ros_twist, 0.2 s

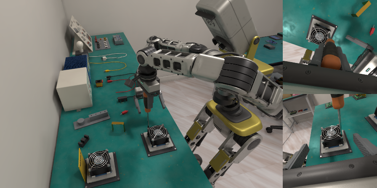R 382 -81 125, 11 92 -38, 99 -12 0, 110. L 424 -22 217, 0 1 -100, 5 -100 -1, 29. Base. Camera 649 517 694, -28 -76 -59, -93 37 -3

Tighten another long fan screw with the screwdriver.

right_twist: {linear: {x: 0.000, y: 0.000, z: 0.000}, angular: {x: 0.00, y: 0.00, z: 0.00}}
right_gripper: {position: 0.110}
left_twist: {linear: {x: -0.003, y: 0.005, z: 0.000}, angular: {x: 0.02, y: 0.00, z: -2.00}}
left_gripper: {position: 0.000}
cmd_vel: {linear: {x: 0.000, y: 0.000}, angular: {z: 0.00}}
